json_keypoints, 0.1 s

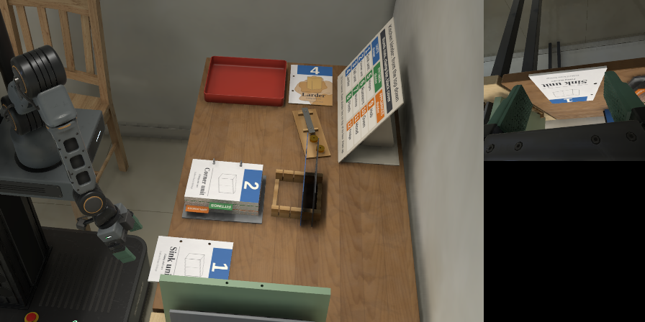R 362 -231 71, 44 0 -90, -6 100 -3, 94. Base. Camera 772 -1216 1464, -8 68 -73, 99 12 0
{"arm": {"points": [308.8, -230.8, 178.1, 365.2, -287.5, 72.1, 358.8, -174.0, 69.0]}, "base": [0.0, 0.0, 0.000]}

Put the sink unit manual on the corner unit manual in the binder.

{"arm": {"points": [322.1, -227.0, 182.1, 374.7, -282.6, 77.1, 353.5, -186.1, 62.8]}, "base": [0.1, 0.0, 0.000]}
